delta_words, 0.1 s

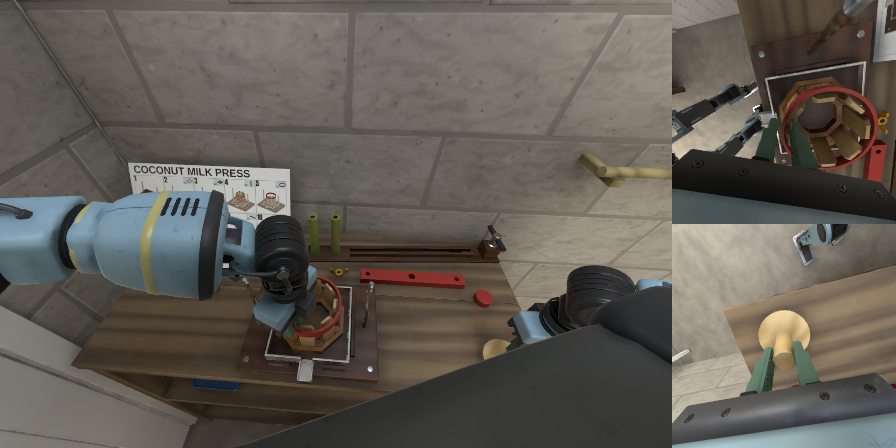R 368 535 179, 0 100 0, -100 0 8, 27. L -82 476 208, -4 100 -6, 45 7 89, 18. Base. Head -16 45. Camera 617, 0 71 71, 100 0 0

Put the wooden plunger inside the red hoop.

R left 1 up 23 away 2 tipaway 0 close 27 L left 14 up 14 away 1
